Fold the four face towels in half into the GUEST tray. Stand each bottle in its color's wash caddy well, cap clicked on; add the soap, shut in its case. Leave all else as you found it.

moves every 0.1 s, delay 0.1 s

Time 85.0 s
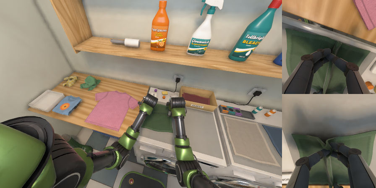C547 R557678369499600500483500401000t500494641i512509644m488508644e555652270 L514678374500600500504500600000t500502643i512497646m488497647e469654289

R500494499 Lt500504501i500500499m500500499
Lt500503501m500501499
Lt500502501i500501499
hold
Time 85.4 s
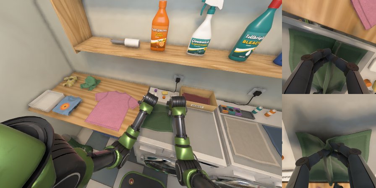C547 R557676369499600500483500401000t500494641i512509644m488508644e555652271 L514676374500600500504500600000t500501642i512497646m488497646e469654289

Lt500503502i500501500m500500499
Lt500506502i500497501m500497500
L500499500500501500500t500512503i500491501m500491501
L500499500500502500500t500514503i500489501m500490501
L500499500500502500500t500512502m500491501
L500500500500503500500t500509500i500491500m500492500
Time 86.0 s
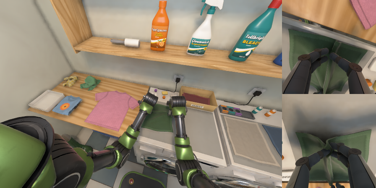C547 R557676369499600500483500401000t500494641i512509644m488508644e555652271 L514676374500600500506500600006t500512645i512489647m488489647e469654290

L500500500500503500500t500507500i500493500m500493500
L500500501500504500500t500508500i500492499m500492499
L500500501500503500500i500494500m500493500
L500500500500503500500t500507500i500492500m500492500
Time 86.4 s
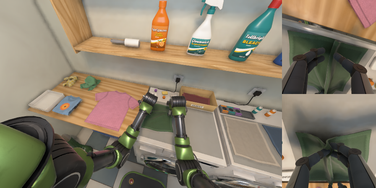C547 R557676369499600500483500401000t500494641i512509644m488508644e555652271 L514676374500600500510500600023t500521645i512481647m488481647e469654290

L500500500500503500500t500506500m500493500
L500500500500504500500t500508500i500492500m500492500
hold
L500501500
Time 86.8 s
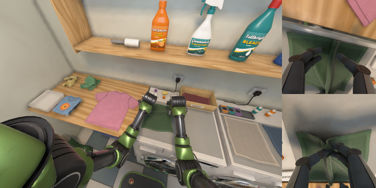C547 R557676369499600500483500401000t500494641i512509644m488508644e555652271 L514676375500600500514500599041t500530645i512472647m488471647e469654290

L500503499t500501500
L500505499
L500507499
L500508500
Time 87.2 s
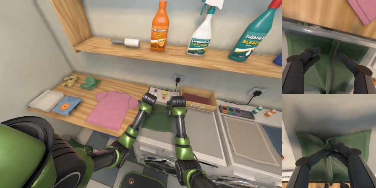C547 R557676369499600500483500401000t500494641i512509644m488508644e555652271 L515678375500600500514500599044t500531645i512470647m488470647e469654290

L500510500
L500511499
L499511499
L500510499
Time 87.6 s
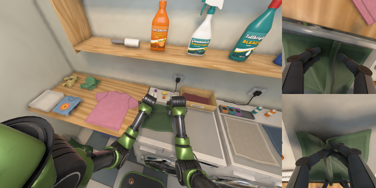C547 R557676369499600500483500401000t500494641i512509644m488508644e555652271 L515681375500600500514500599044t500531645i512470647m488470647e468654289

L500508499
L500506499
L500504499
hold
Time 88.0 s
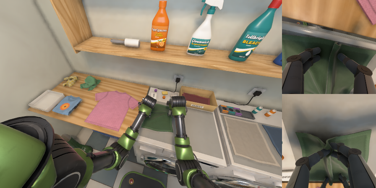C547 R557676369499600500483500401000t500494641i512509644m488508644e555652271 L515684375500600500514500599044t500531645i512470647m488470647e468655288

Lt500498500i500502500m500503500
L500501500t500490498i500508498m500508498
L500501501t500480494i500516496m500516496
L500501502t500470488i500525492m500525492
L500500502t500471486i500525491m500526491
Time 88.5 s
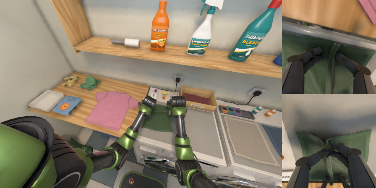C547 R557676369499600500483500401000t500494641i512509644m488508644e556652271 L515685375500600500514500599023t500519642i512479644m488479645e468655288

L500499502t500482492i500517494m500518494
Lt500492499i500510499m500509499
L501499501t500497501i500506500m500504500
L501499501t500495500i500507499m500506499
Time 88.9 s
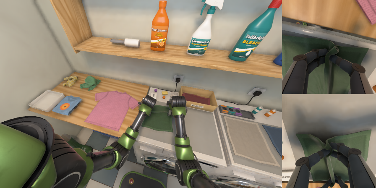C547 R557676369499600500483500401000t500494641i512509644m488508644e555652271 L515685376500600500514500599002t500508639i512488642m488490642e468654289

L501499502t500496500i500507499m500505499
Lt500493498i500509497m500508498
L500500502
L500500501t500485493i500516494m500514494
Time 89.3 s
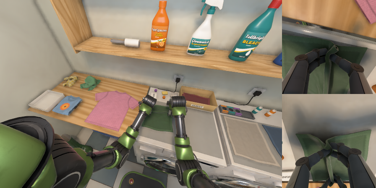C547 R557676369499600500483500401000t500494641i512509644m488508644e555652271 L515685377500600500514500599003t500509641i512488645m488490644e468654289

L500500501t500479488i500522490m500520490
L500500501t500478487
Lt500478487i500522489m500521490
hold
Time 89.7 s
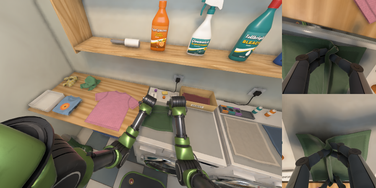C547 R557676369499600500483500401000t500494641i512509644m488508644e555652271 L515685378500600500514500599001t500508641i512489645m488490644e469654290

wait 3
L500498499
R500499499500501500500 L500496499
R500498499 L500493499
R500497499500502500500 L500491499
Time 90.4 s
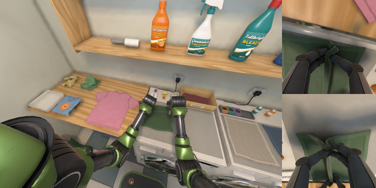C547 R557676369499600500483500402000t500494641i512509644m488508644e555652271 L515684378500600500514500599001t500508641i512489645m488491645e469654290

R499496499500502500500 L499488499
R499495499500503500500 L499486499
R500493499500503499500 L499484499
R500492499500504499500 L500482499
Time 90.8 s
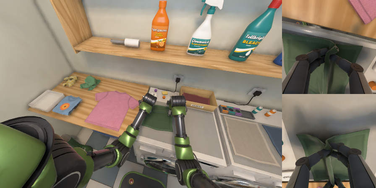C547 R556675369499600500480500402000t500494641i512509644m488508644e555651272 L515680377500600500514500599001t500508641i512489645m488491645e469653291

R500490499500504500500 L500480500
R500489499500504500500 L500478500
R500488499500504500500 L500478499
R500487499500504499500 L500478499
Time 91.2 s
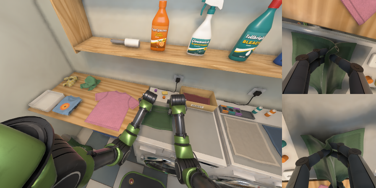C547 R557672369500600500476500403000t500494641i512509644m488508644e555651273 L515675378500600500514500599001t500508641i512489645m488491645e470652293

R500486498 L500478499
R500484499501502500500 L500477499
R500482498501501500500 L499476499501501499500
R500480498501501500500 L500476499
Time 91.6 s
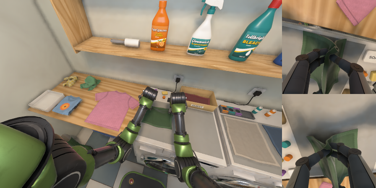C547 R557667369500600500472500404000t500494641i512509644m488508644e555650275 L515666378500600500514500599001t500508641i512489645m488491645e472651296

R500477498 L500475499
R500475498501501500500 L500475499501500500500t500477487
R500474499 L500475499501501500500
R500473499 L500476499
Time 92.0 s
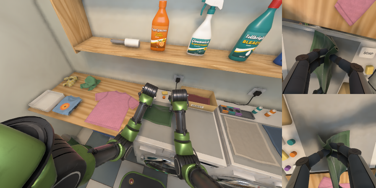C547 R557659368500600501471501404000t500494641i512509644m488508644e554648277 L515658378501600501515499599001t500508641i512489645m488491645e474649298

R500473498501500499500 L500476500501501500500
R500473498 L500476500m500521489
R500474498501501499500t500522487 L500476500502500500500i500522489
R500475499502501500500 L501476499502501500500
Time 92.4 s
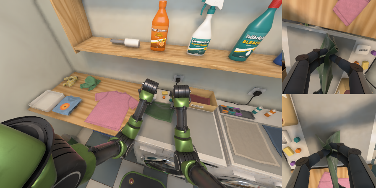C547 R557651368501600502471503404000t500494641i512509644m488508644e554647280 L515651378501600502516498599001t500508641i512489645m488491645e475647301

R500476500505501499500 L501478500505501499500
R501478501507501498500 L502478502507501498500
R502479503509501497500m500480490 L502479505509501497500
R503479506510501497500 L503479507510501497500
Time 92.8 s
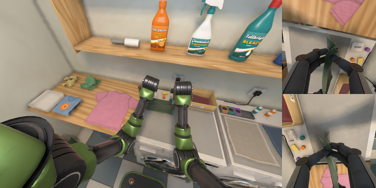C546 R551645362502600508469509405000t500494641i512509644m488508644e546648276 L510645372502600508518491598001t500508641i512489645m488491645e470649296

R504480508510501498500 L504480510510501497500
R505481510510502498500 L505481512510501498500t500477486
R505483510509502498500 L506483512509501498500
R505485510508501498500 L505485511508501498500
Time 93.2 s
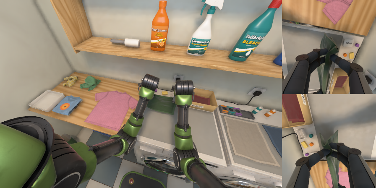C547 R559636372505598518469519407000t500494641i512509644m488508644e553645283 L517636382505598518518481597001t500508641i512489645m488491645e478645303

R504487509507501498500 L504487510507501498500
R503489507506501498500 L503489509506501498500
R502491505505501498500i500479489 L503491507505501499500
R501494504504500499500 L502494505504501499500
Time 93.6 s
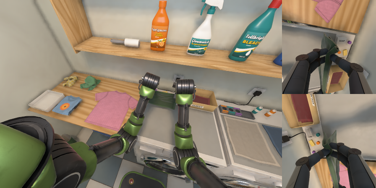C547 R560632375507596527468528409000t500494641i512509644m488508644e553644284 L519632386507596527518472594001t500508641i512489645m488491645e479645304

R501496502 L501496502
hold
hold
L500499499
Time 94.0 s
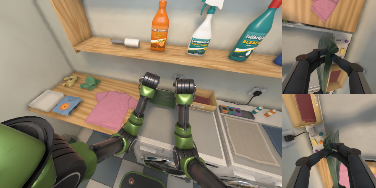C547 R561630377508595530468531410000t500494641i512508644m488508644e553644284 L520630388508595530519469593001t500508641i512489645m488491644e479644304

hold
hold
hold
hold
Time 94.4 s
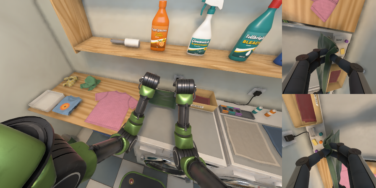C547 R561630377508595530468531410000t500494641i512508644m488508644e553644284 L520630388508595530519469593001t500508641i512489645m488491644e479644304

hold
hold
hold
hold
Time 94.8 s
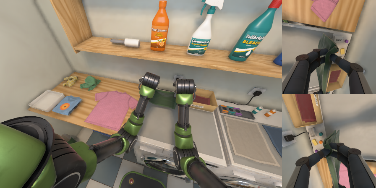C547 R561630377508595530468531410000t500494641i512508644m488508644e553644284 L520630388508595530519469593001t500508641i512489645m488491644e479644304

hold
B500499500
B500493500
B500483500
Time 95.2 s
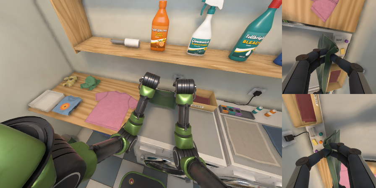C547 R561630377508595530468531410000t500494641i512508644m488508644e554644284 L520630388508595530519469593001t500508641i512489645m488491644e480644304

B500471500
B501460500
B501450500
B501442500
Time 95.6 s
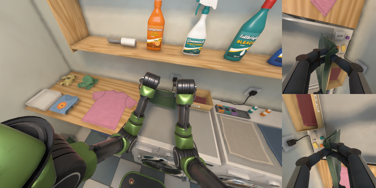C547 R565626372509595530467531411000t500494641i512508644m488508644e557640279 L524626384509595529520469593001t500508641i512489645m488491644e483640300

B501437500
B501435500
B501434499
B501435499
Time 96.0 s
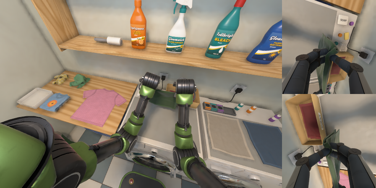C547 R563631372508595530468531410000t500494641i512508644m488508644e555645279 L522631383508595530519469593001t500508641i512489645m488491644e481645300

B501438500
B500443500
B500451500
B500460500
